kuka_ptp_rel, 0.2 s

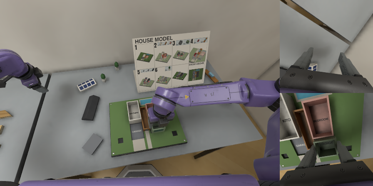R joints 92 42 77 130 54 96 51, 343 -89 874, 0 0 -100, 15 -99 0, 59. L joints 139 71 30 98 -74 -72 -17, 544 482 933, 31 16 -94, 81 46 35, 76. Torso joints 728. Base. Head -1 55. Camera 122 -2 1434, 57 -1 -82, -3 -100 0

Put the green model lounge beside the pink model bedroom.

R: PTP_REL {A1 0.07, A2 -0.73, A3 -0.24, A4 -0.57, A5 -0.13, A6 0.31, A7 0.06}
R: GRIP(49.3)
L: PTP_REL {A1 0.07, A2 0.06, A3 -0.02, A4 0.07, A5 -0.03, A6 -0.05, A7 0.05}
